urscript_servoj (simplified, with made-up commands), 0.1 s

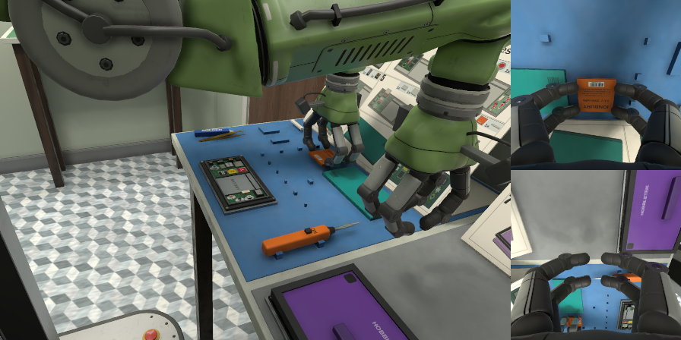R joints 10 -20 57 64 135 126 -55, 457 -264 84, 0 0 -100, -100 -1 0, 14, tips 19 -15 131, 18 15 131, -18 14 130, -18 -15 130. L joints -22 25 7 57 146 107 77, 541 16 9, 0 0 -100, 0 100 0, 45, tips 18 31 132, 18 -30 131, -18 -30 131, -18 30 131. Torso joints 818. Base. Camera 147 -485 350, 36 77 -53, 92 -38 6
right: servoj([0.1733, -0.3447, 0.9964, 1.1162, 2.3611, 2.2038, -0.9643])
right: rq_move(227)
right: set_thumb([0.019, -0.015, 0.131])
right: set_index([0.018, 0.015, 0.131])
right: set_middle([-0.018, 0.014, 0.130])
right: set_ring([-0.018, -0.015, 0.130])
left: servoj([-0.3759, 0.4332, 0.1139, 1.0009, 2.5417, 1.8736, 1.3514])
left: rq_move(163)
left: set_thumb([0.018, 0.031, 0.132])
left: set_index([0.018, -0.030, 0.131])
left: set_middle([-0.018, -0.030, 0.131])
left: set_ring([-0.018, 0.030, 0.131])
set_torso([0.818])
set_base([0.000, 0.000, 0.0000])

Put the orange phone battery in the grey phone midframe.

right: servoj([0.1735, -0.3472, 0.9981, 1.1182, 2.3604, 2.2049, -0.9652])
left: servoj([-0.3850, 0.3852, 0.1471, 1.0558, 2.5121, 1.9310, 1.3318])
left: rq_move(193)
left: set_thumb([0.018, 0.028, 0.131])
left: set_index([0.018, -0.027, 0.131])
left: set_middle([-0.018, -0.027, 0.130])
left: set_ring([-0.018, 0.026, 0.130])
